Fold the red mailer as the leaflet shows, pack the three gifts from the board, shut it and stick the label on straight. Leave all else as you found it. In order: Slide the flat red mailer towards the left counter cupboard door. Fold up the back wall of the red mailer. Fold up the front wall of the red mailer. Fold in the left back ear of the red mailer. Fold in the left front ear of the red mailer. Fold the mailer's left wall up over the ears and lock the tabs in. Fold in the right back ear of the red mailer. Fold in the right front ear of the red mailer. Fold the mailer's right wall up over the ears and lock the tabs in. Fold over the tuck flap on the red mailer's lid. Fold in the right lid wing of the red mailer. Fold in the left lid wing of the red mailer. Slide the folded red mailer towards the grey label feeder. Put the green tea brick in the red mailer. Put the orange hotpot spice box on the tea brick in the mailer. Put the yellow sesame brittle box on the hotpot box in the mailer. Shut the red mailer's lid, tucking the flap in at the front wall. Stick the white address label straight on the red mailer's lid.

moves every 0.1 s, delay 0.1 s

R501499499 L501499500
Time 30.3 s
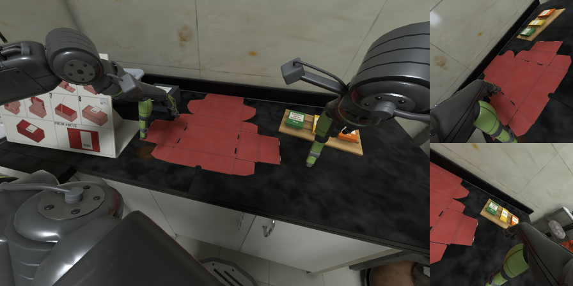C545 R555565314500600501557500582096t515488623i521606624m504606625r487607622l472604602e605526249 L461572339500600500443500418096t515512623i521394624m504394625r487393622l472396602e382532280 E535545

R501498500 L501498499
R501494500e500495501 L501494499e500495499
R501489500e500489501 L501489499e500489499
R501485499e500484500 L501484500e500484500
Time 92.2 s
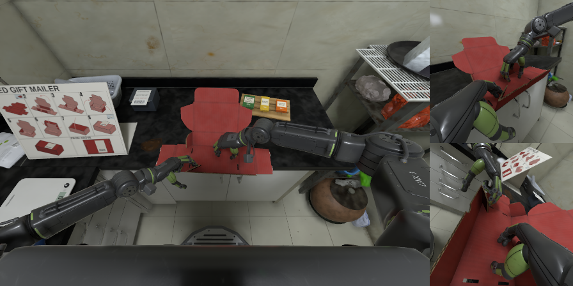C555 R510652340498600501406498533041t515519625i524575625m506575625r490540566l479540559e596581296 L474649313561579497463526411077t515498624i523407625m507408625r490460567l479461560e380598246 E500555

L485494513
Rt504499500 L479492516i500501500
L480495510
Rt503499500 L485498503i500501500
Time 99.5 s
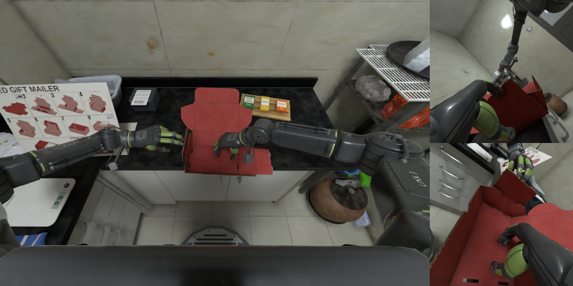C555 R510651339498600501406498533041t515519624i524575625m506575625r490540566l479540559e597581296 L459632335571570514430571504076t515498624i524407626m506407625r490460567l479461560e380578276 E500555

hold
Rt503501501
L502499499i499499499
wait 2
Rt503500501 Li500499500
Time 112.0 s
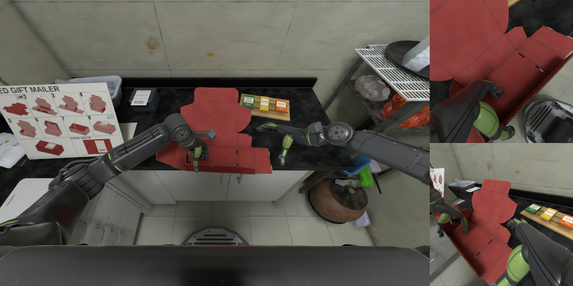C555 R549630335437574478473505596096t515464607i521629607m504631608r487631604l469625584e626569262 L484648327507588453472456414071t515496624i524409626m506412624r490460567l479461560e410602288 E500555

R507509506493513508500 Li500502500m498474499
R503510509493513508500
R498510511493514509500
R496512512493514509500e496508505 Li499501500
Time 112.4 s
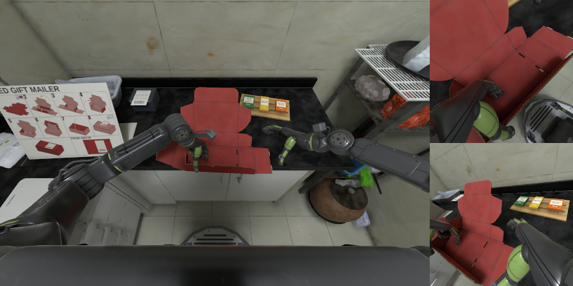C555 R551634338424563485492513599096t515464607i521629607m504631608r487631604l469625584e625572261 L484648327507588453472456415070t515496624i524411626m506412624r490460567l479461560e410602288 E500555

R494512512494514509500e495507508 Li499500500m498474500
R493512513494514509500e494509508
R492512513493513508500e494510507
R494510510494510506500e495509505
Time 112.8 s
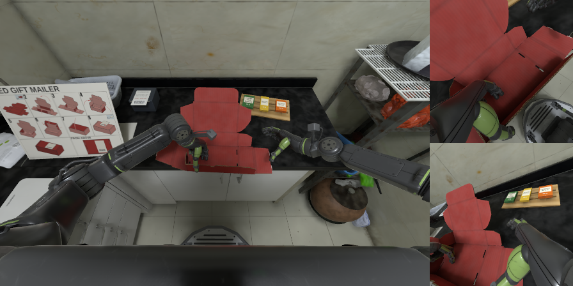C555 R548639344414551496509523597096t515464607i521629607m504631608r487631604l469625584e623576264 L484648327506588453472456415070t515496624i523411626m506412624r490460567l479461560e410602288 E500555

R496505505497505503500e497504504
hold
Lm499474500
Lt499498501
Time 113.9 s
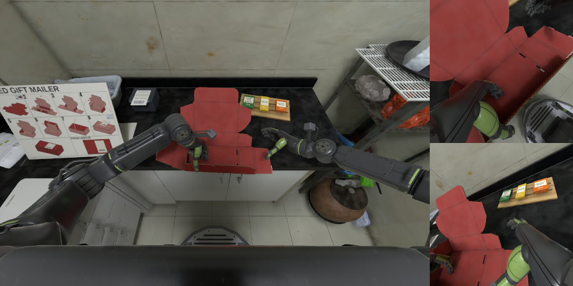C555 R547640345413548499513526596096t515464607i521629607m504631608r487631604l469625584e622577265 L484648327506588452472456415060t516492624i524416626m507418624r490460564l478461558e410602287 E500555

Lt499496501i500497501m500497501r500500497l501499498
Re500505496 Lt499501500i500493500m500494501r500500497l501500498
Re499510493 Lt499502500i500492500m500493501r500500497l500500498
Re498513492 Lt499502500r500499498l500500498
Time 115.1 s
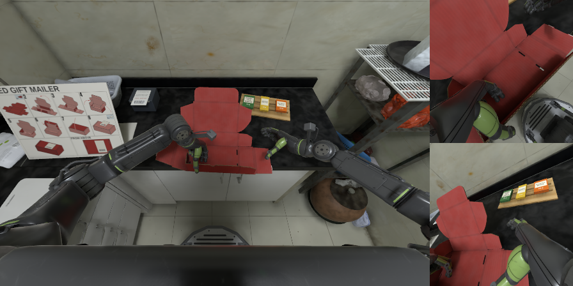C555 R547640345412548499513525596096t515464607i521629607m504631608r487631604l469625584e617593255 L484649327506587452472455415061t516497625i524420625m506421624r490459563l478461557e410602288 E500555

R498499501e485524489 Li500490500r500500501
Re483524490 Ll500500501
Lr500500501
Re495506497
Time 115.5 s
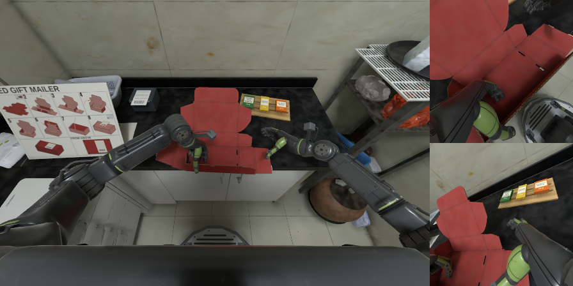C555 R547640345412548499513526596096t515464607i521629607m504631608r487631604l469625584e612602251 L484649326506587452472455415062t516497625i524420625m506421624r490459564l479461558e410602288 E500555

R500499500
hold
hold
R487501501
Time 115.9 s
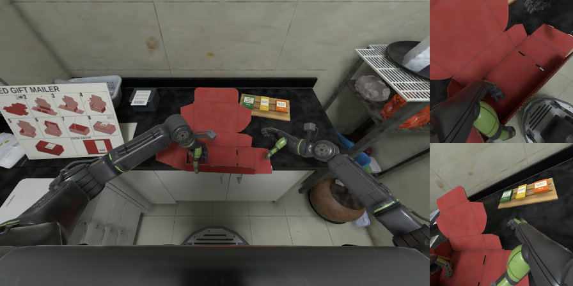C555 R547640345412548499513526596096t515464607i521629607m504631608r487631604l469625584e611603251 L484649327506587452472455415062t516497625i523420625m506421624r490459564l479461558e410602288 E500555

R474502501499500500500
R469502501
R470502501498501500500
R470502501
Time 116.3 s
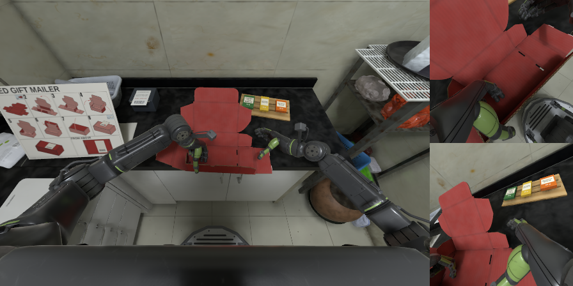C555 R537641346412548499513527595096t515464607i521629607m504631608r487631604l469625584e607606254 L484649326506587452472455415062t516497624i523420625m506421624r490459564l479461558e410602288 E500555

R470501501499501500500
R471500500500502500500
R473499498500502500500
R476500491500502500500
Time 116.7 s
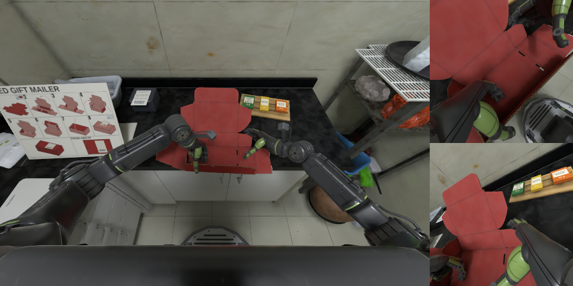C555 R525642346412548501516528595096t515464607i521629607m504631608r487631604l469625584e600612256 L484649326506587452472455415062t516497624i523420625m506421624r490459564l479461558e410602288 E500555

R480500485501502500500
R483502476501501500500i501500500r500498502
R485504471502501501500r498496504l501500501
R490507479505500501500r498495505l501499502
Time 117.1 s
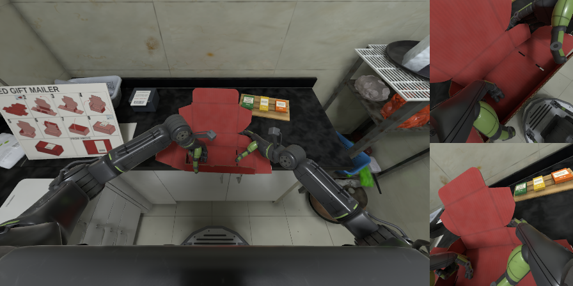C555 R519642340413550505520525595096t515464607i521630607m504631608r489633602l469625583e596616248 L484649327506587452472455415062t515497624i523420625m506421624r490459564l479461558e410602288 E500555

R496507492508500500500r499497503
R498508498510499499500
R498508498510499498500
R499506498t499500500i500498502
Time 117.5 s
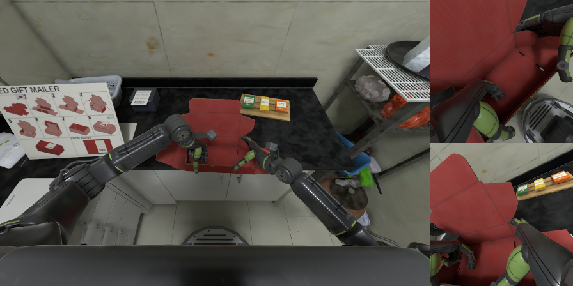C555 R518644336414549512521512597096t518463606i521631606m504631608r487629606l469625584e596617242 L484649327506587452472455415062t515497624i523419625m506421624r490459564l479461558e410602288 E500555

Rt495500500r500500499l500500499
R498505499501500499500r500501499
R498505499t492501500i501497502
Rt491501500
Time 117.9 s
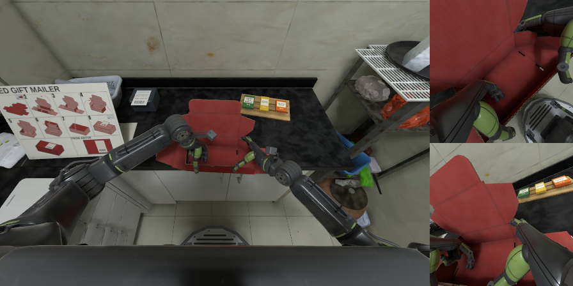C555 R518644336414550513521510597096t521463606i521631606m504631608r487630605l469624583e596617242 L484649327506587452472455415063t515498624i523419625m506421624r490459564l479461558e410602288 E500555

Rt490502500r500501499
R498503499498500499500t489502500i501497502
R498501499496500500500t489502501
Rt491502501r501500500
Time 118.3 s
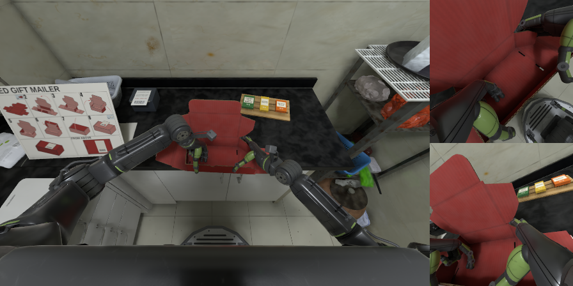C555 R518644336414550511521514597096t515463605i521630606m504631608r487631604l469625583e596617243 L484649327506587452472455415063t515498624i523419625m506421624r490459564l479461558e410602288 E500555

R499502499500499500500t493502501
Ri500497502
hold
Rt495501500
R499504499502499499500t496501501
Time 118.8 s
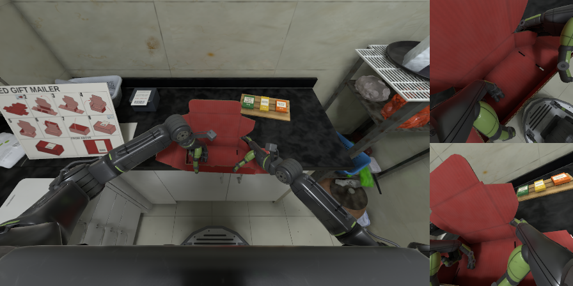C555 R518643336414550511521515597096t513464606i521630607m504631608r488631604l469625583e596617243 L484649327506587452472455415063t515498624i523419625m506421624r490459564l479461558e410602288 E500555

R499505499503499499500
R499505498503499499500t496501501
R499505498
hold
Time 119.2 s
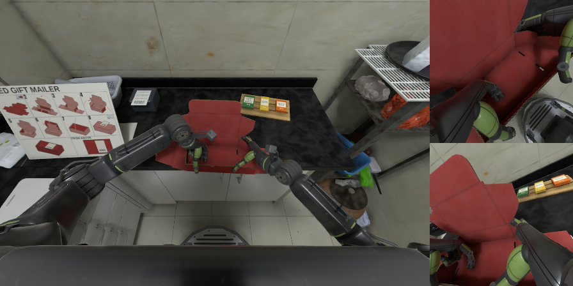C555 R518644336414550512521512597096t516464606i521630607m504631608r488631604l469625583e596617243 L484649327506587452472455415063t515498624i523419625m506421624r490459564l479461558e410602288 E500555

Ri501497502r500499501
Ri501497503 L497505498t500499500
R499504499t492501500 L497488498i500490500m500491501r500500501l500500501
R499504499500500500500r499500500 L497468499t499500500i500490500m500489501
Ri500497502 L498454500t500501500m500493500
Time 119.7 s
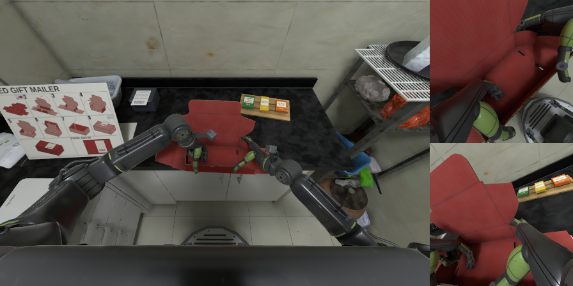C555 R518644336414550512521512597096t516464606i522629608m504631608r488630605l469625583e596617242 L483645326506587451473454416070t515497624i524411625m506413625r490459565l479461559e410600289 E500555

R499503498 L497452498500501500500t500501500i500498500r500500501
Rt492501500 L490459495506504497500
Ri499498501 L482466493512508495500
L478471491514510494500
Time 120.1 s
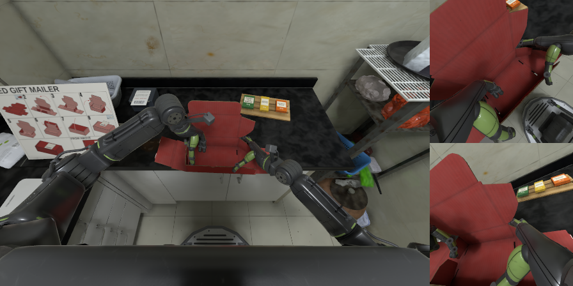C555 R518644336414550512521513597096t515464606i522628608m504631608r487631605l469625583e595617242 L480627325506590456468460414075t515498624i524408625m506408625r490459566l478461559e403595289 E500555

Ri499499500 L477474492514510493500
L475479494515510493500
Rt494501500 L471485496515510493500
Ri499500500 L466492499514510493500
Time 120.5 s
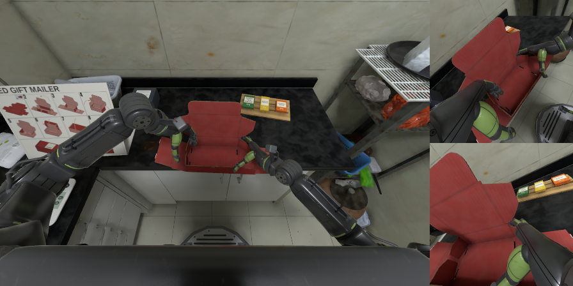C555 R518644336414550512521513597096t514464606i521628608m504631608r487631604l469625583e596617242 L471617323510597476452483414075t515499624i524408625m506408625r490459566l478461559e388590278 E500555

Rr501500500 L461498501514510493500
Rt495501500 L460501502515510493500
L460503503515510493500
L461506504515510493500e472461457
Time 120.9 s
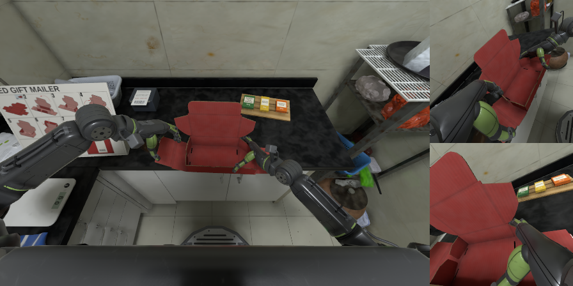C555 R518644336414550512521513597096t514464606i521629607m504631608r488631604l469625583e596617242 L455616325518598495439507421075t515498624i524408625m506408625r490459566l478461559e373580257 E500555

Ri501500500 L463509504515510493500
Rt496501500r499500500 L469513503514509493500
L474518503513508494500e495489481
R500504500t497501501 L478521503513508495500e500508483
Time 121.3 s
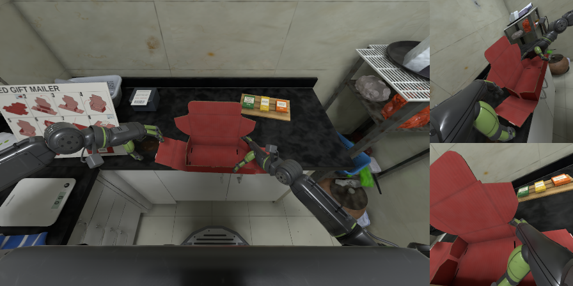C555 R518643336414550512521513597096t514463606i521629607m504631608r488631604l469625583e596617242 L440621327528595512431529434075t515498624i524408625m506408625r490459566l478461559e367568246 E500555

L479525502513508495500e506528481
Ri500501500 L478528501514508494500
Rt497501501 L476530500515509494500
L476531500515510494500
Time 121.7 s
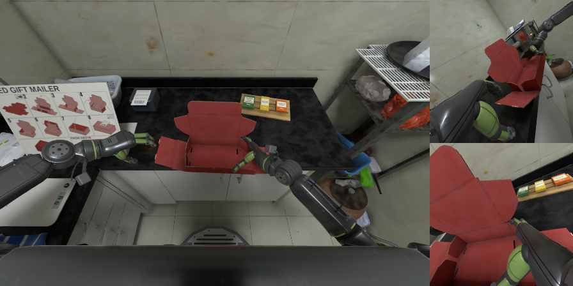C555 R518644336414550512521513597096t514464606i521630607m504631608r487631604l469625583e596617242 L430632328537589526427546449075t515498624i524408625m506408625r490459566l478461559e372584237 E500555

L487530501511508493500
Rt498501500r500499501 L498528502508505492500
Ri500499500 L503527503506504493500
L504524502505504494500
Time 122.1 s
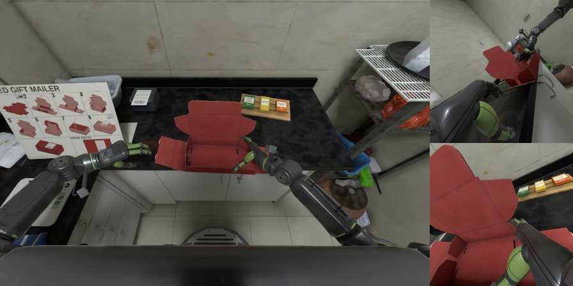C555 R518644336414550512521513597096t514463606i521630607m504631608r487631605l469625583e596617242 L426645329550579535429561465075t515498624i524408625m506408625r490459566l478461559e383601237 E500555

L503514501503503496500
L504512500
Rt499501501 Lt499509500
Lt499512500
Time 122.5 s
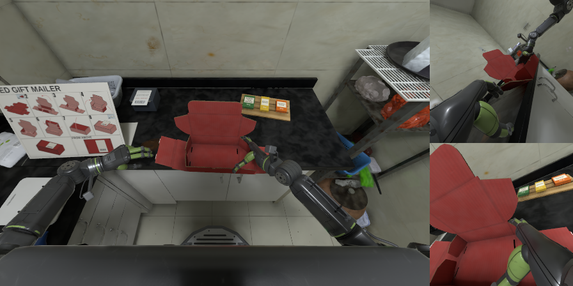C555 R518644336414550512521512597096t513463606i522630606m504631608r487630605l469625583e596617243 L426648330555576536430565470067t515490624i524408625m506408625r490459566l478461559e385604239 E500555

Rt500501502i499500501r501501500 Lt499514499
Rr501501499 L509507502t498517499e502502502
L521505502499501500500t498519498
Rt499501500 L529500504499504501500t498520498
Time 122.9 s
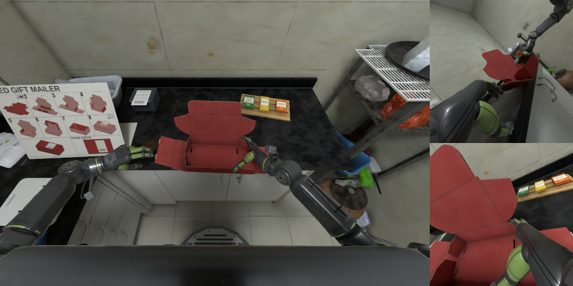C555 R518644336414550512521512597096t515464607i521631607m504631608r488631604l469625583e596617243 L428647330554576536430564469068t515491625i524408625m506408625r490459566l478461559e384603239 E500555

Ri500498501r499500500 L529493509499509501500t500517498
L528486512499513500500
L529481513501513497500t502503500
L530478509502512495500t501493501
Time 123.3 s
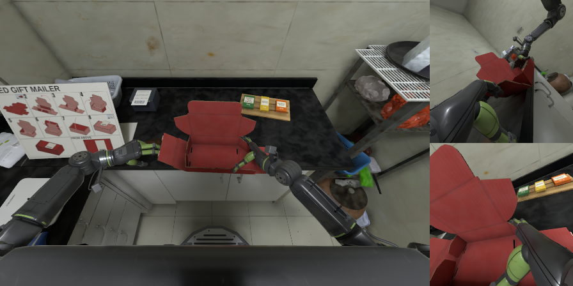C555 R518644336414550512521513597096t516463606i521629607m504631608r487631604l469625583e596617242 L439643332557578527425562478087t514510623i524408625m506408625r490459566l478461559e386604248 E500555

L532480505503511494500t501489502
Rt497502501 L532483504504512494500
L530486505504515495500t500495501m500499501
Rt497502501r501499500 L524490505504514497500m500499500e513502528
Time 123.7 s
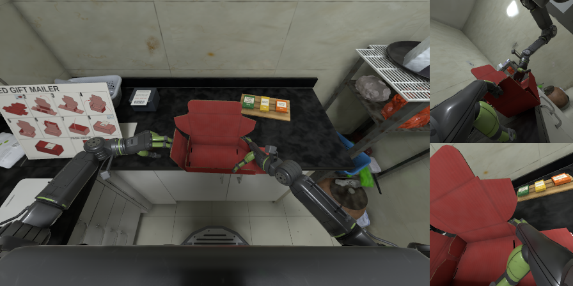C555 R518644336414550512521513597096t516463606i521629607m504631608r487631604l469625583e596617242 L453635335568571519428569495077t515500624i523409625m506408625r490459566l478461559e392607259 E500555

Rt497502501 L513495502
Ri500500499
Rr500500501 L500499498500500500500
Rt496502502 Li501498500
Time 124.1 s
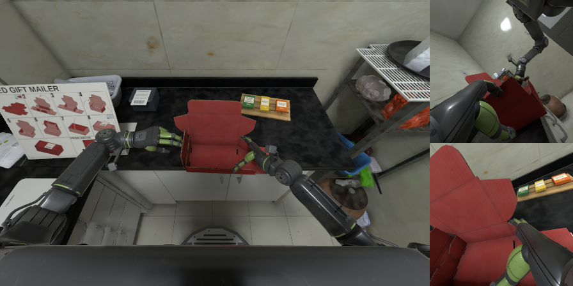C555 R518644335414550512521513597096t516463605i521629607m504631608r488630604l469625583e596617242 L458633335570570514429571503076t515499625i523409625m506408625r490459566l478461559e393607262 E500555

hold
hold
Rt496502501 L507500499
Rr499500500 L517501498
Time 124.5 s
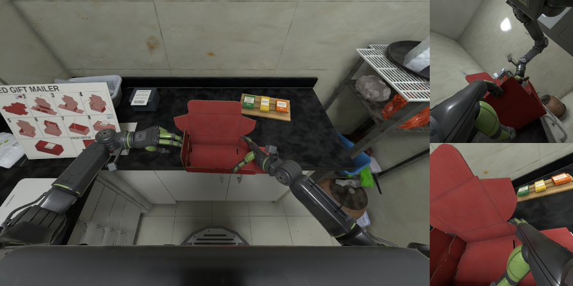C555 R518644335414550512521513597096t516464606i521629606m504631608r488631605l469625583e596617242 L458633336570570514429571503076t515499625i524408626m506408625r490459566l478461559e394607262 E500555

L523502497500499500500i499499500
L525502497t500499500i499501500m500502500
Rr500500499 L523504498500499502500t500497500
L520507499500499505500t500490500i500504500m500505500r500500498l500500498
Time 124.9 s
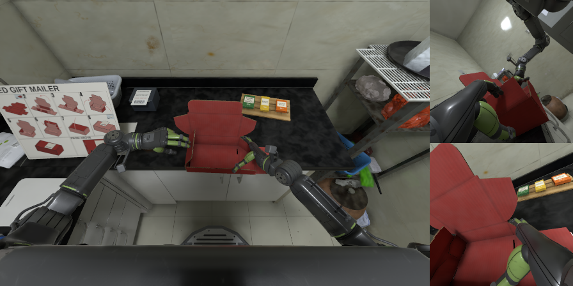C555 R518644335414550512521513597096t515463606i521629606m504631608r487631605l469625583e596617242 L467634335570570514429571503075t515498625i523410626m506409625r490459566l478461559e397610262 E500555

Ri500500501 L517509499500500510500t500484500i500507500m500508500r500500497l501500497
L514510499500500514500t500500499i501501500m500502500r500500501l500500501
Rt497503502 L510509499501500515500t500505500r500500502l500500502
L507506499501500514500t500504500i501500500m500500501
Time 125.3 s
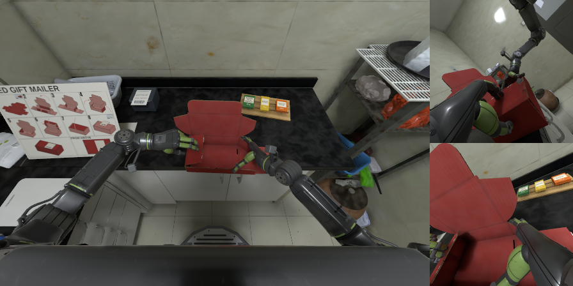C555 R518644336414550512521513597096t515463606i521630607m504631608r487631604l469625583e596617242 L473639334559580515419559503061t515490624i523413626m506414625r490460565l479461558e397608265 E500555

L506504499500500512500
Rr501500501 L505503499500500512500i500502500m500502500e494489510
L504504499501500513500t500497500m500502500
L503503500501500513500t500493500i499503500m500504500r500500498l501500499
